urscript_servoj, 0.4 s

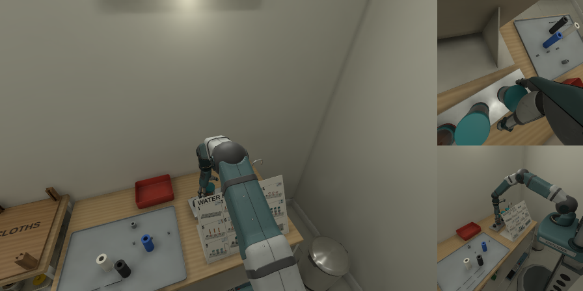R joints 1 62 69 49 -115, 667 -43 145, 25 -55 -80, -33 73 -60, 96, tips 12 21 127, 25 134 107, 4 145 109. Torso joints 756. Base. Camera 22 146 940, 74 -25 -62, -32 -95 0
servoj([0.0101, 1.0811, 1.2126, 0.8507, -2.0070])
rq_move(0)
set_thumb([0.012, 0.021, 0.127])
set_index([0.025, 0.134, 0.107])
set_middle([0.004, 0.145, 0.109])
set_torso([0.756])
set_base([0.000, 0.000, 0.0000])

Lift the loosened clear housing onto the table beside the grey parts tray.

servoj([0.0334, 1.0863, 1.2062, 0.8510, -1.0900])
set_thumb([0.013, 0.019, 0.127])
set_index([0.026, 0.137, 0.104])
set_base([0.000, 0.000, 0.0002])
